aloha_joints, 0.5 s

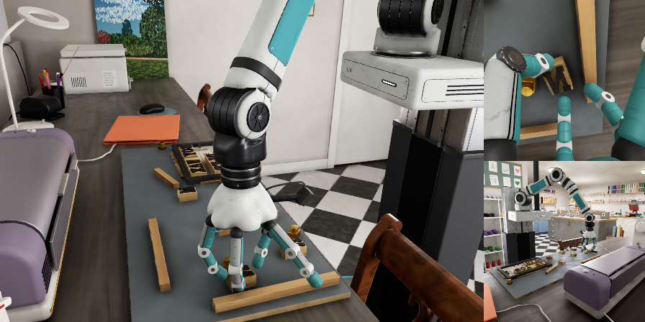R joints -37 55 90 7 34 -2, 518 364 48, -2 7 -100, 83 55 2, 49, tips 0 -32 147, 112 -36 129, 19 27 147, -19 26 147, -111 -36 131. Torso joints 762. Base. Camera 622 858 436, -18 -91 -37, -98 19 1
[-0.642, 0.962, 1.566, 0.119, 0.592, -0.040, 0.31, 0.000, -0.032, 0.147, 0.112, -0.036, 0.129, 0.019, 0.027, 0.147, -0.019, 0.026, 0.147, -0.111, -0.036, 0.131, 0.762, 0.000, 0.000, 0.000]

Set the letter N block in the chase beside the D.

[-0.641, 0.976, 1.563, 0.121, 0.580, -0.043, 0.17, 0.000, -0.026, 0.146, 0.108, -0.035, 0.134, 0.016, 0.023, 0.146, -0.016, 0.022, 0.146, -0.110, -0.036, 0.132, 0.762, 0.000, 0.000, 0.000]
